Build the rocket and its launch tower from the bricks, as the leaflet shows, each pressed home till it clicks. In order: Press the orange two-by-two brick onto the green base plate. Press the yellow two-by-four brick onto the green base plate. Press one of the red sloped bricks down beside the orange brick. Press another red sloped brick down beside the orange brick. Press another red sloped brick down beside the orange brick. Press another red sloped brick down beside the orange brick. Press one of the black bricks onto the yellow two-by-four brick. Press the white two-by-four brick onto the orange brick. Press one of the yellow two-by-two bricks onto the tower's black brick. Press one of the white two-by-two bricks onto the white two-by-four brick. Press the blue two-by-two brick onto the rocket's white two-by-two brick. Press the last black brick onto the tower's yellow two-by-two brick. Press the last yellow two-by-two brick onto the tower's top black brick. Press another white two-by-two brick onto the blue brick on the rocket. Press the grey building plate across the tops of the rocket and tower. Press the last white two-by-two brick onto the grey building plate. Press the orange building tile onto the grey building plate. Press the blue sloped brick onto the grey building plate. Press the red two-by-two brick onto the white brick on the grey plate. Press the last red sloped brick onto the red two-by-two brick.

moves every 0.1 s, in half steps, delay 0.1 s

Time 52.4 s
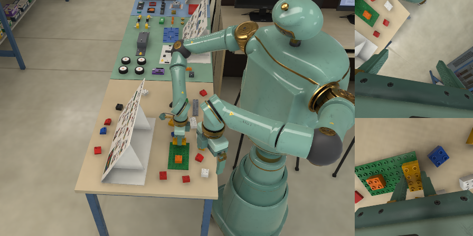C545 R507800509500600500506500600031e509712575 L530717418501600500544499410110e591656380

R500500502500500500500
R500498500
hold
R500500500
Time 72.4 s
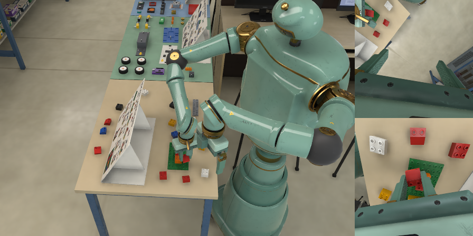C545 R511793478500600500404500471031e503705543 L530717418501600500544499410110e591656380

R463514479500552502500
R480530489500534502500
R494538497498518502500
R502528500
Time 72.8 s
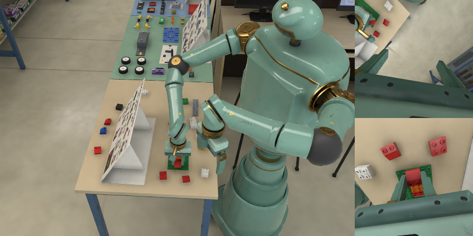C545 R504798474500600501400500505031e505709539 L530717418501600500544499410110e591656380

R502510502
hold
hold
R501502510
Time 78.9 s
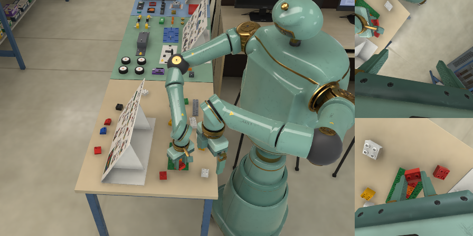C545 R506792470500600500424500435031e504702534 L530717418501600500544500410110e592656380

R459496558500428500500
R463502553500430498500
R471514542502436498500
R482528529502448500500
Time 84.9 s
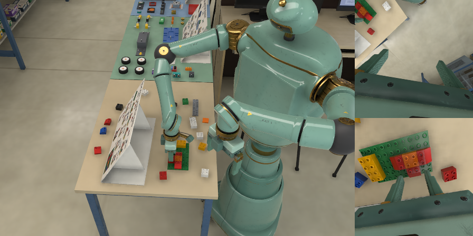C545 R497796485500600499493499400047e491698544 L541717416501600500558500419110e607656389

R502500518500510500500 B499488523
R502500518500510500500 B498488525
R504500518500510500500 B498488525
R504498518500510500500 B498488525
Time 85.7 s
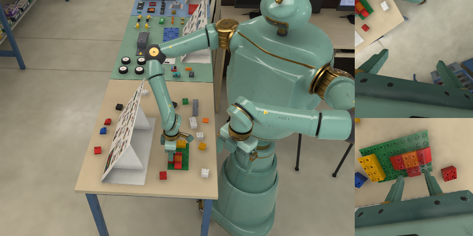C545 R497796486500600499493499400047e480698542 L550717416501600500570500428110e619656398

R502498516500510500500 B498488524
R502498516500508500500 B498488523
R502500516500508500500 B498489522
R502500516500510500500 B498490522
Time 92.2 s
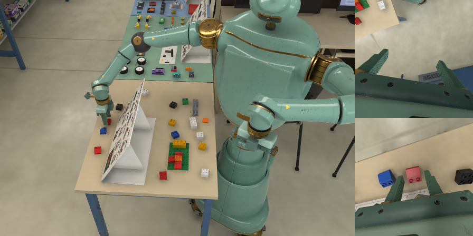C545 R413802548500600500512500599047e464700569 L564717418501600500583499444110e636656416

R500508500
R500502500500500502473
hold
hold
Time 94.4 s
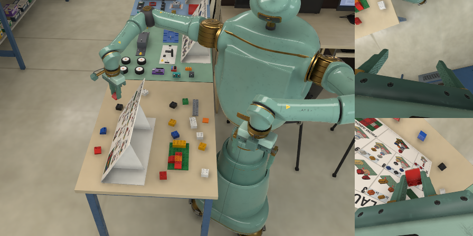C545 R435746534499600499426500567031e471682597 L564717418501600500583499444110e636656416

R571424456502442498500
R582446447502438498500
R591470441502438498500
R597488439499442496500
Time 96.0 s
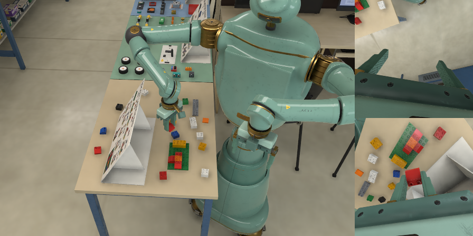C545 R497762495500600500436500423031e461685553 L564717418501600500583499444110e636656416

R560592464500448498500
R558594466500448500500e529548413
R551592471498450500500
R543588476498454498500
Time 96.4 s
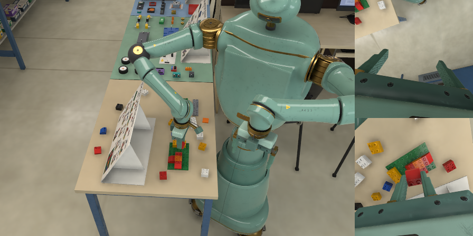C545 R509782487500600500470500405031e465695534 L564717418501600500583499444110e636656416

R526576486500468498500
R512562496500482500500
R504536501
hold
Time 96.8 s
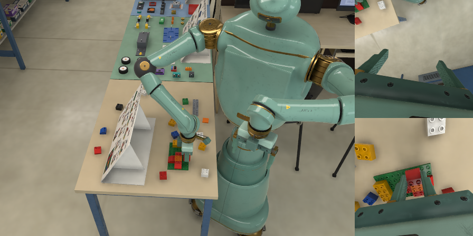C545 R515798484500600500493500400031e471704525 L564717418501600500583499444110e636656416

hold
hold
hold
R492504503
R487508506
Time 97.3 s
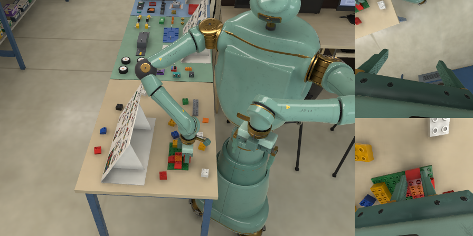C545 R515800484500600500494500400031e471705525 L564717418501600500583500444110e636656416

R491508505500500498500
R496506503
R500504500
R500504500
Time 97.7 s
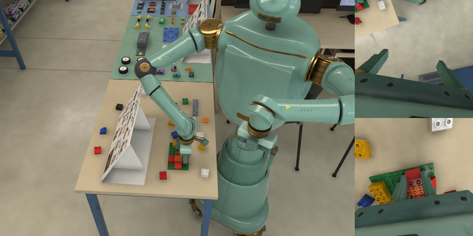C545 R513802485501600500494500400031e471705527 L564717418501600500583499444110e636656416

hold
R500504500
R500512500
R500520502
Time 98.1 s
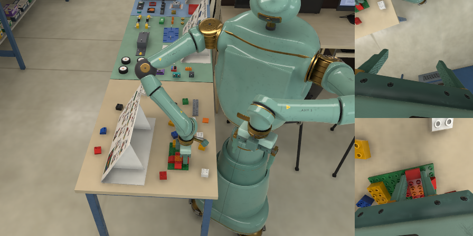C545 R513802485501600500494500400031e471706527 L564716418501600500583500444110e636656416

R500518502
R500514502
R500508502
R500502502
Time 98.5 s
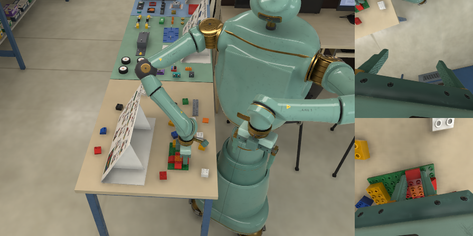C545 R513803485501600499494499400031e471706527 L565717419501600500583500444110e636656416

hold
hold
R500500500500500500516
hold
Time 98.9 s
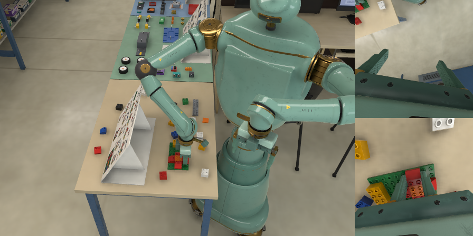C545 R513803485501600499494499400033e471706527 L565717418501600500583500444110e636656416

hold
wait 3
R500496500
R500470500
R499444508
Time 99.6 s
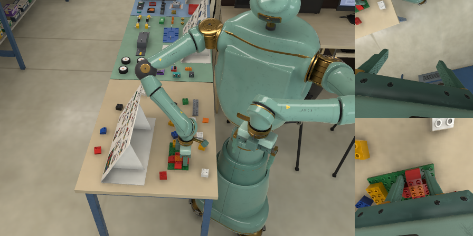C545 R513803485501600499494499400047e471706527 L564717418501600500583499444110e636656416

R489444540500502500500
R480460575502504500500
R473476600
R472486609500504500500
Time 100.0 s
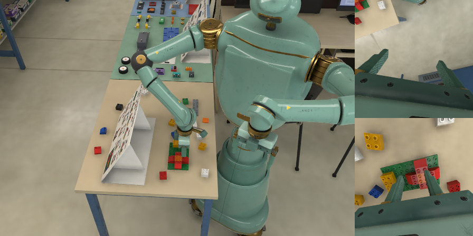C545 R511793492501600499493499400047e466699535 L565717418501600500583500444110e636656416

R470490609
R472492609502504500500
R474492606e504492633
R472492611502504500500e519492643
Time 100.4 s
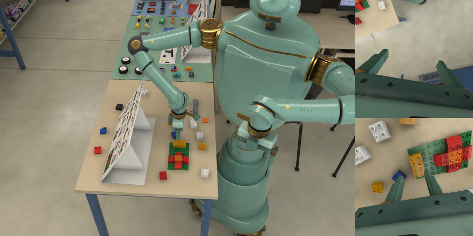C545 R505790515501600499491499400047e462695558 L564717418501600500583500444110e636656416

R470492611e532482647
R472492607500502500500
R470492609
R470492607502504502500
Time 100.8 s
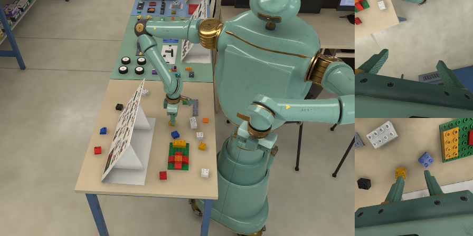C545 R498789538501600499489499401047e468691589 L564717419501600500583500444110e636656416

R470492607
R466492607500504500500
R459492602
R448490596502504500500
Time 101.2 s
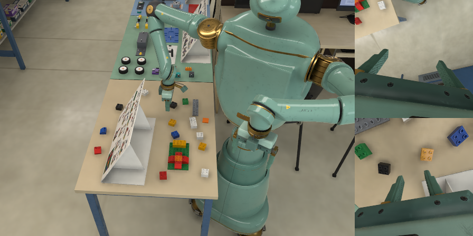C545 R491787561500600499486499401047e481679610 L564717418501600500583500444110e636656416

R432492582
R416492566502504500500
R401492544
R394492522500502500500e491500493
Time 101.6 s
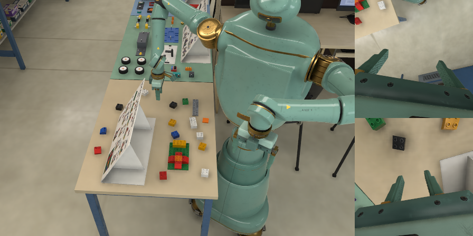C545 R477785578500600500484500401047e488669616 L565717418501600500583500444110e636656416

R392492504500502500500
R390492495500504500500
R390492489
R391492486500502500500
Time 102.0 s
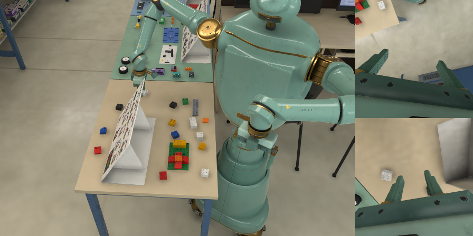C545 R454783581501600500482500402047e484671613 L564716418501600500583500444110e636656416

R389496485502504502500
R397506486
R426536492500502502500
R461564497
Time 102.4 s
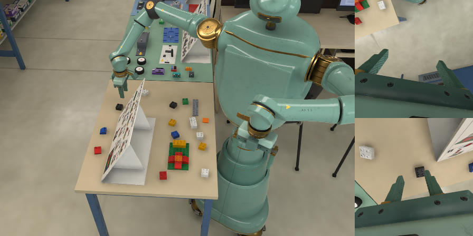C545 R431783578501600500480500402047e476679605 L564716418501600500583499444110e636656416

R488570500
R498558502
R502534502
R502510502
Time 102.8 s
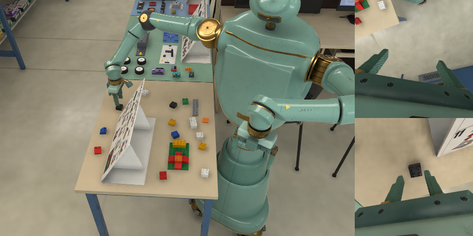C545 R425796577500600499479500402047e471688596 L564717418501600500583500444110e636656416

hold
hold
R498510502500502500500
R496520503500504500500
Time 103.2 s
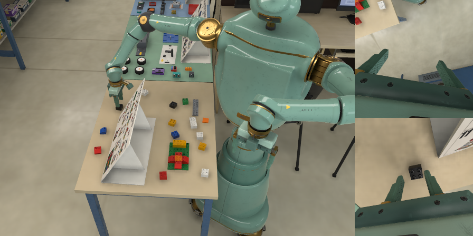C545 R426797577500600500479500402047e470688595 L564716418501600500583500444110e636656416

R498528502
R500528500
R500522500
R500514500
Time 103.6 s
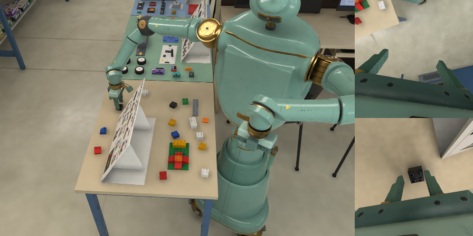C545 R425803577500600500477500403047e469692592 L564717418501600500583499444110e636656416

R500506502
hold
R500500500
R500500500500500500473
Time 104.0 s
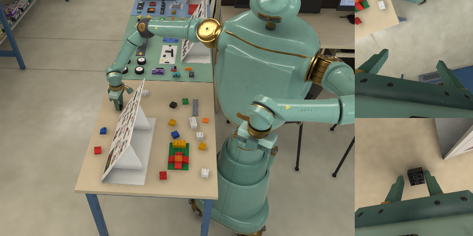C545 R425805577500600500477500403047e469694591 L564717418501600500583499444110e636656416

hold
hold
hold
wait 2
R502496500
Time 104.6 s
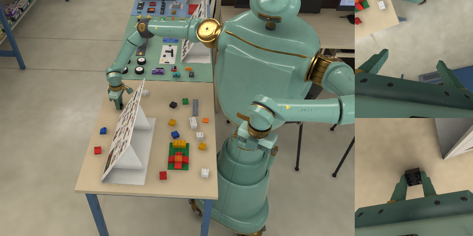C545 R425805577500600500477500403031e469694590 L564717418501600500583499444110e636656416

R502474500
R500448500
R500420502
R506406501
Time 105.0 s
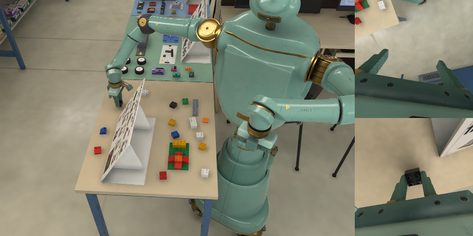C545 R425798577500600500477500403031e470690594 L564717418501600500583499444110e636656416

R535420505
R568446507500498500500e545456563
R594474512500496500500e546456554
R610494511500496498500e542462545
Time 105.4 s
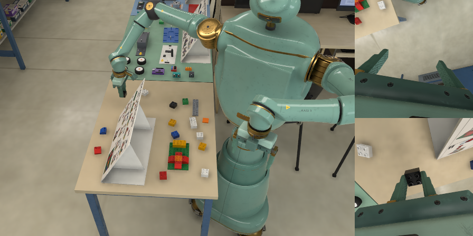C545 R434783578499600500478500402031e477678606 L564717418501600500583499444110e636656416

R615502513500496498500
R614506511498496498500
R618508508500496498500
R617506498500496498500
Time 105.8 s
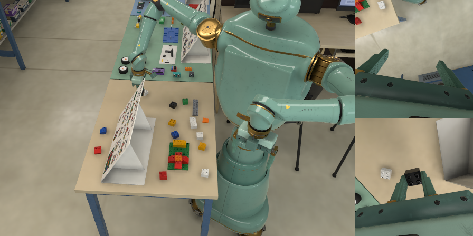C545 R458783581499600500482500402031e485671614 L564717418501600500583499444110e636656416

R610504481500496498500e518494516
R606506464500496498500e510514511
R591506439500496500500
R576506419498496500500
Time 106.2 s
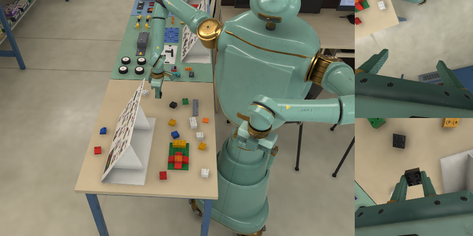C545 R481785576500600500484500401031e489669617 L565717418501600500583499444110e636656416

R558506405498496500500
R545506397500496500500
R536508392500496500500
R532506391500496498500
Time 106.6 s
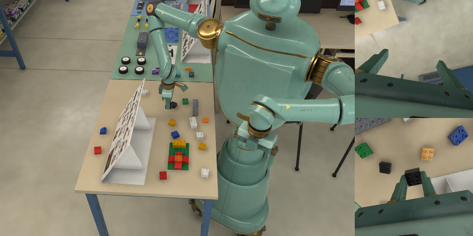C545 R493786556500600500487500401031e479680608 L564716418501600500583499444110e636656416

R532506391500496498500
R531506389498496500500
R530506391498496500500e462546382
R532506391500494500500e471542375
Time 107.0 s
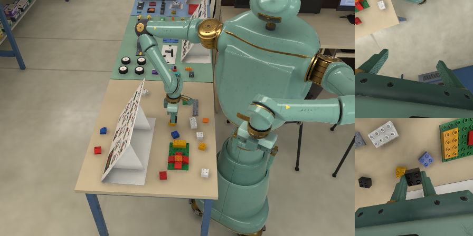C545 R500788532500600500490500401031e467693587 L564717418501600500583499444110e636656416

R529510397
R526516410500496500500
R518528439498496500500
R512538468
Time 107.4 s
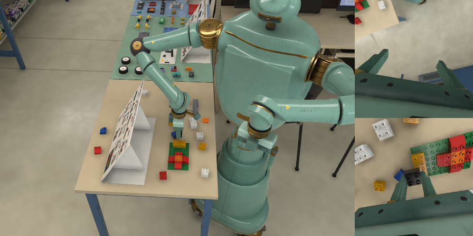C545 R506791512500600501494501400031e463701562 L564717418501600500583499444110e636656416

R505526489
R500508498
hold
hold
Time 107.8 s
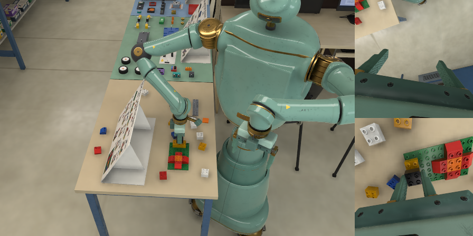C545 R507795509500600500494500400031e464705556 L564717418501600500583499444110e636656416

R500506500
R498510500
R498510500
R498506500
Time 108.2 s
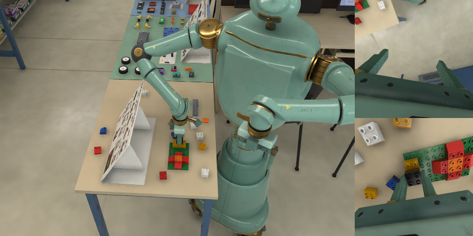C545 R507797509500600500494500400031e464706556 L564717418501600500583499444110e636656416

R500504502
R500504502
R500510502
R500518502
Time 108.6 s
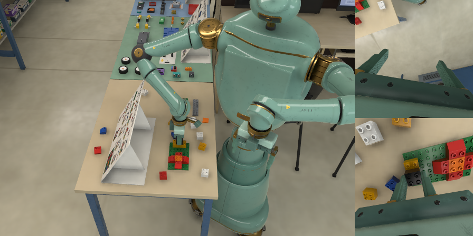C545 R506798509500600500494500400031e465706556 L564717418501600500583500444110e636656416

R500518502
R500512502
R500506502
R500500502
hold
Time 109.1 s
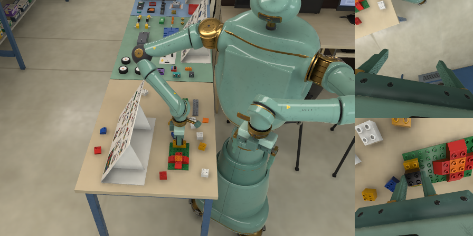C545 R506798509500600500494500400031e465707556 L565717418501600500583500444110e636656416

hold
hold
hold
R500500500500500500516
hold
